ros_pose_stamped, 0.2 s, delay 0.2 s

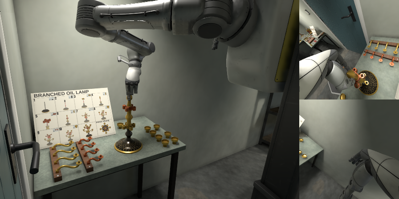R 585 -205 547, 0 -6 -100, 96 28 -2, 104, tips 9 -10 133, 25 112 135, 7 113 135, -11 113 131. L 496 382 286, 18 -1 -98, 94 -28 18, 13, tips 15 -30 134, 16 -69 135, 7 -49 67, -11 -47 60. Base. Camera -397 569 543, 91 -30 -28, -30 -95 5
right_pose: {position: {x: 0.5852, y: -0.2053, z: 0.5474}, orientation: {x: 0.601, y: 0.799, z: -0.025, w: 0.020}}
right_gripper: {position: 0.1037}
right_thumb: {thumb_x: 0.0088, thumb_y: -0.0100, thumb_z: 0.1331}
right_index: {index_x: 0.0249, index_y: 0.1123, index_z: 0.1349}
right_middle: {middle_x: 0.0065, middle_y: 0.1127, middle_z: 0.1353}
right_ring: {ring_x: -0.0114, ring_y: 0.1131, ring_z: 0.1313}
left_pose: {position: {x: 0.4959, y: 0.3820, z: 0.2864}, orientation: {x: 0.798, y: 0.596, z: 0.070, w: 0.059}}
left_gripper: {position: 0.0133}
left_thumb: {thumb_x: 0.0152, thumb_y: -0.0296, thumb_z: 0.1335}
left_index: {index_x: 0.0162, index_y: -0.0693, index_z: 0.1353}
left_middle: {middle_x: 0.0070, middle_y: -0.0488, middle_z: 0.0675}
left_ring: {ring_x: -0.0109, ring_y: -0.0471, ring_z: 0.0601}
base: {forward: 0.0000, left: 0.0000, turn_left: 0.000}

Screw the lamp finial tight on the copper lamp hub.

right_pose: {position: {x: 0.5851, y: -0.2053, z: 0.5473}, orientation: {x: 0.601, y: 0.799, z: -0.025, w: 0.020}}
right_ring: {ring_x: -0.0114, ring_y: 0.1130, ring_z: 0.1314}
left_pose: {position: {x: 0.4959, y: 0.3816, z: 0.2874}, orientation: {x: 0.815, y: 0.572, z: 0.072, w: 0.061}}
left_gripper: {position: 0.0000}
left_thumb: {thumb_x: 0.0161, thumb_y: -0.0535, thumb_z: 0.1257}
left_index: {index_x: 0.0212, index_y: -0.0432, index_z: 0.1253}
left_middle: {middle_x: 0.0069, middle_y: -0.0481, middle_z: 0.0681}
left_ring: {ring_x: -0.0109, ring_y: -0.0465, ring_z: 0.0602}
base: {forward: -0.0002, left: -0.0001, turn_left: 0.000}
